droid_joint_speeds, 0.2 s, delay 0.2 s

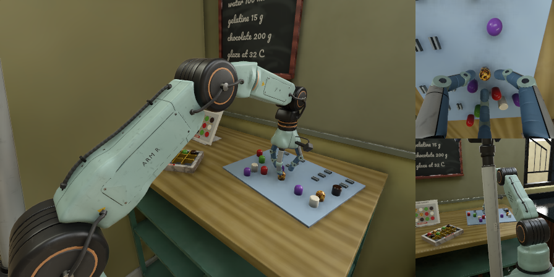R joints 4 40 60 1 70 -137, 614 -48 55, 1 0 -100, -67 74 -1, 40, tips 0 -28 147, 25 14 147, -24 14 147. Torso joints 232. Base. Camera -34 -344 454, 64 67 -39, 71 -70 -3

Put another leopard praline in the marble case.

[0.00, 0.04, 0.05, 0.00, -0.09, 0.00, 0.81, 0.000, 0.006, 0.000, 0.000, 0.000, 0.000, 0.004, -0.006, 0.000, 0.000, 0.000, 0.000, 0.00]
